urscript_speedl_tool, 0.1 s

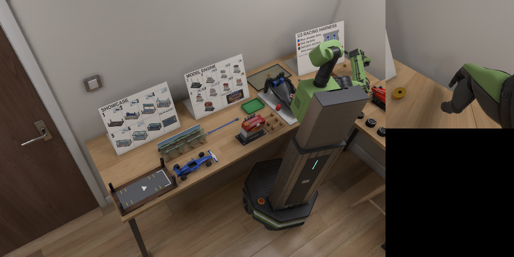R 1206 1395 1729, 23 97 8, 88 -25 41, 28, tips 15 17 124, 15 76 125, 6 44 74, -10 40 66. Base. Camera 1447, 0 77 64, 100 0 0

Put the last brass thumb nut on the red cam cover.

speedl(in_tool([0.196, -0.101, -0.044, 0.54, 0.51, 0.74]), a=5)
rq_move(181)
set_thumb([0.000, 0.000, 0.000])
set_index([0.000, 0.000, 0.000])
set_middle([0.000, 0.000, 0.000])
set_ring([0.000, 0.000, 0.000])
set_base([0.000, 0.000, 0.00])
